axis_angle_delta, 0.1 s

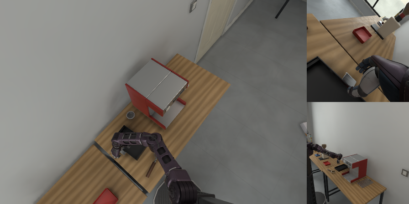R 443 -402 896, -13 -21 -97, 52 82 -25, 48, tips 13 9 104, 18 69 105, 3 70 105, -10 70 102, -23 72 91. Base. Camera 145 -204 2134, 5 -43 -90, -100 1 -6

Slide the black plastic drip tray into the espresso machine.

position: 0.0 -0.1 -0.4; rotation: 0.46 -0.74 -0.49 0.1; gripper: 4.8; thumb: 0.0 0.0 0.0; index: 0.0 0.0 0.0; middle: 0.0 0.0 0.0; ring: 0.0 0.0 0.0; little: 0.0 0.0 0.0
base: 0.0 0.0 0.0
